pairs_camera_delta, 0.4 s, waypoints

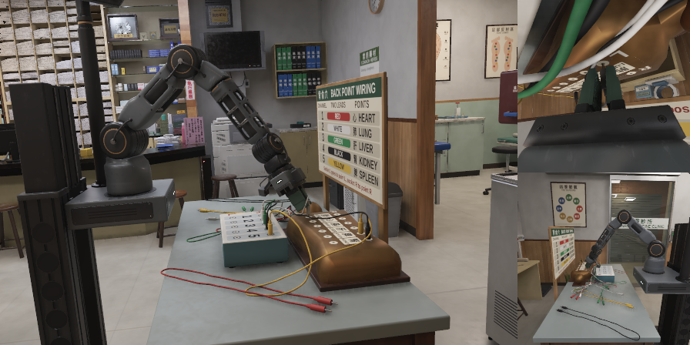R 124 90 1126, 52 85 -11, 47 -17 87, 11. Base. Camera 390, -6 -98 -16

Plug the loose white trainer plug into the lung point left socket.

position x=+1 y=+16 z=+3 rotation rx=+0.1 ry=-0.1 rz=+0.2 grip=-10 | base forward=+0 left=+0 turn_left=+0.0
